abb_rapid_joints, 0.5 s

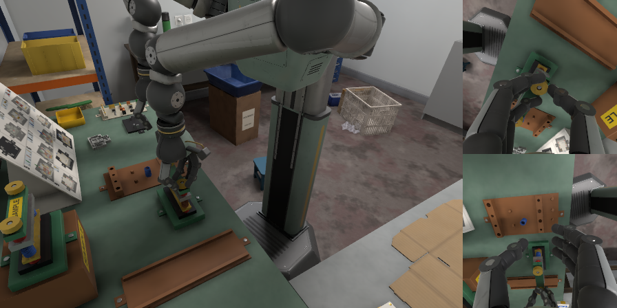R joints 121 32 -120 126 -65 14 13, 423 -144 185, 0 0 -100, -98 22 0, 39, tips 0 -29 145, 23 28 147, 0 28 147, -23 28 147. L joints 106 21 -113 104 -70 12 5, 492 84 138, -4 0 -100, 97 23 -3, 28, tips 0 21 144, 23 0 139, 0 -25 148, -23 -2 140. Torso joints 742. Base. Camera 750 564 600, -54 -61 -58, -75 66 0
T_ROB_R: MoveAbsJ [121.1,32.0,-119.8,126.5,-65.2,13.6,13.1], vmax, fine, tool0;
T_ROB_R: g_MoveTo 38.8;
T_ROB_R: Set_thumb [0.0,-28.9,144.7];
T_ROB_R: Set_index [23.0,27.6,146.7];
T_ROB_R: Set_middle [0.0,27.6,146.7];
T_ROB_R: Set_ring [-23.0,27.6,146.7];
T_ROB_L: MoveAbsJ [106.4,21.3,-113.2,104.0,-70.2,12.5,4.6], vmax, fine, tool0;
T_ROB_L: g_MoveTo 28.5;
T_ROB_L: Set_thumb [0.0,21.1,144.3];
T_ROB_L: Set_index [23.0,-0.4,139.2];
T_ROB_L: Set_middle [0.0,-25.1,147.6];
T_ROB_L: Set_ring [-23.0,-1.6,139.9];
Set_torso [741.9];
Set_base [0.0,0.0,0.0];

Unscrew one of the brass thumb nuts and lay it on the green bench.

T_ROB_R: MoveAbsJ [121.2,31.9,-119.8,126.4,-65.2,13.7,13.0], vmax, fine, tool0;
T_ROB_R: g_MoveTo 38.7;
T_ROB_R: Set_thumb [0.0,-29.1,144.8];
T_ROB_R: Set_index [23.0,27.4,146.7];
T_ROB_R: Set_middle [0.0,27.4,146.7];
T_ROB_R: Set_ring [-23.0,27.4,146.7];
T_ROB_L: MoveAbsJ [104.3,23.9,-109.9,106.3,-71.5,8.7,72.9], vmax, fine, tool0;
T_ROB_L: g_MoveTo 27.6;
T_ROB_L: Set_thumb [0.0,25.4,145.1];
T_ROB_L: Set_index [23.0,-17.2,146.8];
T_ROB_L: Set_middle [0.0,-18.5,146.8];
T_ROB_L: Set_ring [-23.0,-16.6,146.9];
Set_torso [741.1];
Set_base [0.2,-0.1,0.0];
